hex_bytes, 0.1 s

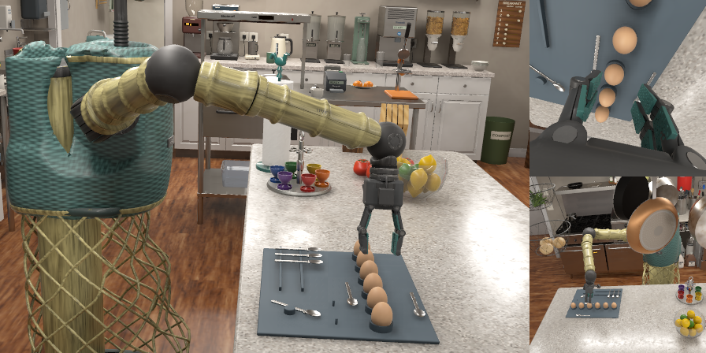R 276 541 1356, -1 97 -24, 100 0 -2, 58. Base. Camera 665, 1 28 96, 100 -4 0

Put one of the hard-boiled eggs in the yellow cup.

6C88038428317F08D47C6800800800
